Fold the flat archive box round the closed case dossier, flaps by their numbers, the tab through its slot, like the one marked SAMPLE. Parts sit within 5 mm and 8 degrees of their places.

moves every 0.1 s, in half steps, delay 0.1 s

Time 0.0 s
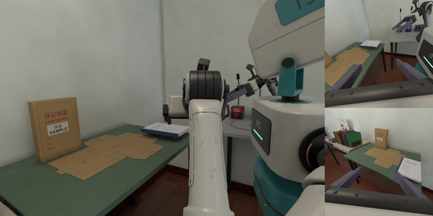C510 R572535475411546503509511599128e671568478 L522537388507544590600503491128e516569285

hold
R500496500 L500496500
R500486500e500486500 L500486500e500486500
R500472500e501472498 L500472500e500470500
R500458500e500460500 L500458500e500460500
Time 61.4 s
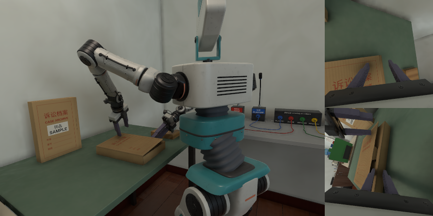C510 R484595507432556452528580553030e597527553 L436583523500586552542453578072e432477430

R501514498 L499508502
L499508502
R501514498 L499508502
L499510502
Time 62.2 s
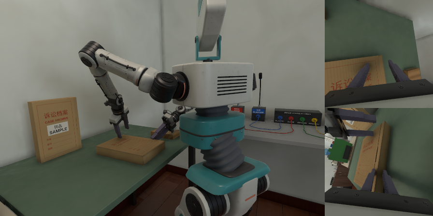C510 R483595507432556452528580554029e596526553 L436586523500586552542453578072e432478433

L500510500
L500498500e491510487
L498484499
L497474497
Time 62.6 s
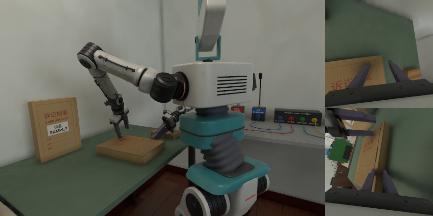C510 R483595507432556452528580553029e596526553 L436586523500586551542454578072e431479432

L499468498
L499482498
L498494499
hold
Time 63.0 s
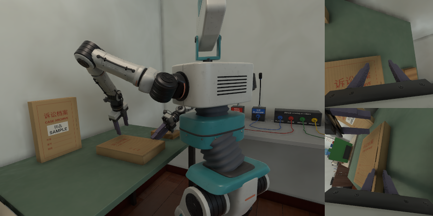C510 R483595507432556452528580553029e596527553 L436581522500586552542453578072e431478427

hold
hold
R503502503503500497531 L491480495500500500540
R508488509503500497540 L483458489500500500540
R522464523502500499540 L482450484500500500540
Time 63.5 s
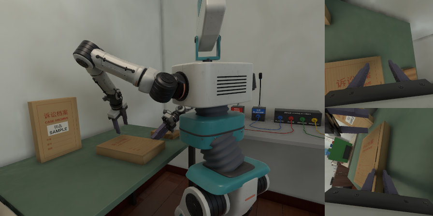C510 R484595507433557452529579554028e596526553 L435577521500586552542453578072e431478425

R536442534502500501540 L484450485500500500540
R543438538500498500540 L484450485500500500540
R541438537500498500540 L482450484498500499531
R541438537500500500540e550460500 L482450484
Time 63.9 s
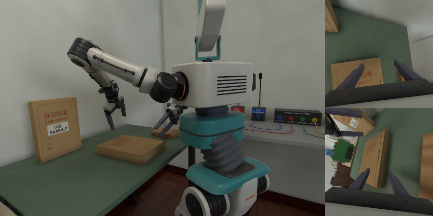C510 R492583515433557453529579554068e605519555 L431566518500586552542453578112e431478415

R540442535500500500540e549464498 L484454485500500500500
R523466520500498500540 L488472490
R507490506498498499540
R499500502498500499521
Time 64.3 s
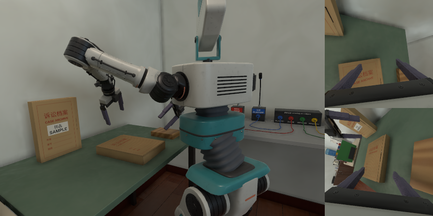C510 R498573520433557453528579555109e615512554 L428558515500586552542453578128e431479408

hold
hold
hold
hold
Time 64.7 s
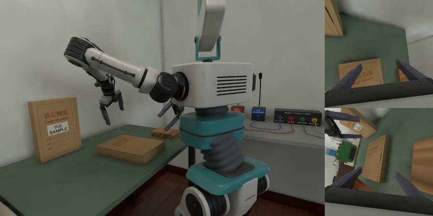C510 R498573521433557452529579554128e615512554 L428558515500586551542453578128e431478409

hold
hold
hold
hold
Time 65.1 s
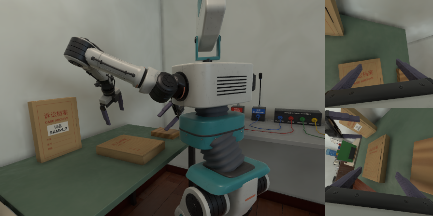C510 R498573521433557452529579554128e615512554 L428558515500586551542453578128e431478409

hold
hold
hold
hold
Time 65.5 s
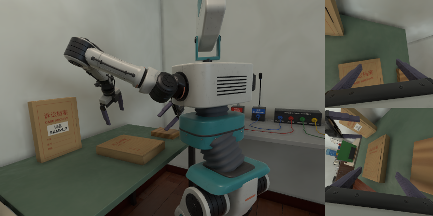C510 R498573521433557452529579554128e615512554 L428558515500586551542453578128e431478409

done
